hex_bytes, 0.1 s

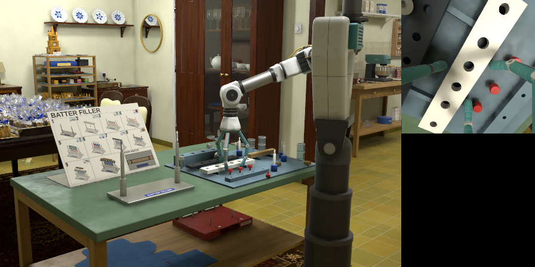R 121 477 1788, 0 100 -1, 66 -1 -75, 81, tips 0 -47 200, 41 24 199, -40 24 199. Base. Camera 507, 0 19 98, 100 0 0

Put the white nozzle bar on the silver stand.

80880180280080080094180081A8007E67F380081A7F3800800800800
